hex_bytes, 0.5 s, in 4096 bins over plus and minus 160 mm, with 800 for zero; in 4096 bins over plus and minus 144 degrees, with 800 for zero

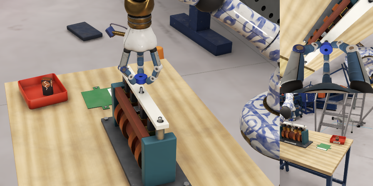R -5 582 1103, 1 100 0, 86 -1 51, 30, tips 0 -23 146, 20 11 145, -20 12 146. Camera 832, -1 50 87, 100 1 0

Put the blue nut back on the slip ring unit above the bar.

8007F8865800800800E3D800800800800800800800800800
